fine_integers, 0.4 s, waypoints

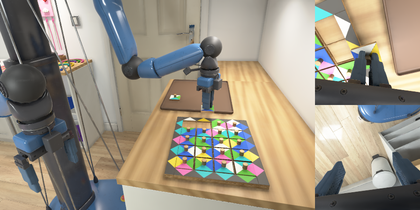R 258 -239 84, 0 0 -100, 0 100 0, 94. L 479 281 67, 0 1 -100, 21 98 1, 12. Base. Camera 672 -436 430, -46 77 -44, 87 48 -5
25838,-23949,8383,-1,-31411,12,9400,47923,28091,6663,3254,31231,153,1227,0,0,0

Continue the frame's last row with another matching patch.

25837,-23929,8387,-1,-31414,3,9400,48634,22034,5121,3251,31220,43,680,10,-9,-2
